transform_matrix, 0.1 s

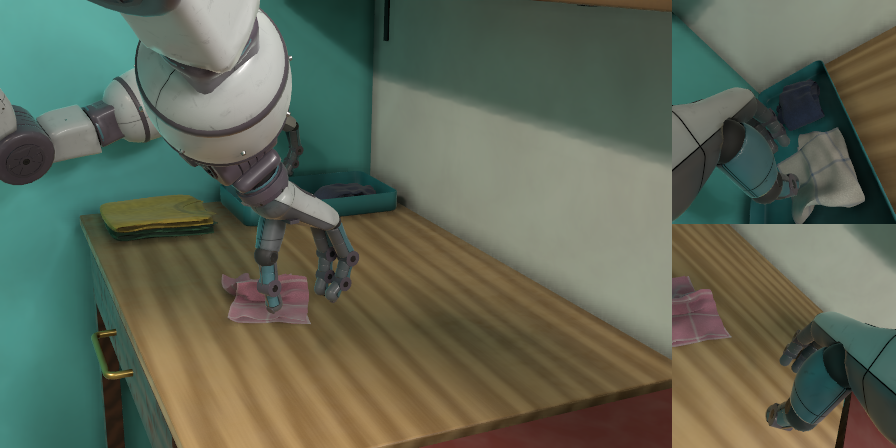R 566 -161 120, -1 -1 -100, 94 34 -1, 62, tips 21 17 153, 30 99 155, 6 99 155. L 719 596 98, -2 5 -100, -95 -32 0, 43, tips 21 -26 153, 30 -90 154, 6 -90 154. Base. Camera 288 -1158 543, 30 91 -30, 95 -31 1
right matrix: -0.345 0.939 -0.005 0.566 0.939 0.345 -0.007 -0.161 -0.005 -0.008 -1.000 0.120; gripper: 0.062; thumb: 0.021 0.017 0.153; index: 0.030 0.099 0.155; middle: 0.006 0.099 0.155
left matrix: 0.319 -0.948 -0.018 0.719 -0.947 -0.319 0.048 0.596 -0.051 0.001 -0.999 0.098; gripper: 0.043; thumb: 0.021 -0.026 0.153; index: 0.030 -0.090 0.154; middle: 0.006 -0.090 0.154
base: 0.000 0.000 0.000

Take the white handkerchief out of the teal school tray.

right matrix: -0.345 0.939 -0.006 0.566 0.939 0.345 -0.007 -0.161 -0.005 -0.008 -1.000 0.119; thumb: 0.021 0.016 0.153; middle: 0.006 0.100 0.154
left matrix: 0.384 -0.923 -0.019 0.722 -0.923 -0.384 0.020 0.617 -0.026 0.010 -1.000 0.073; gripper: 0.030; thumb: 0.022 -0.034 0.152; index: 0.030 -0.085 0.154; middle: 0.006 -0.087 0.154
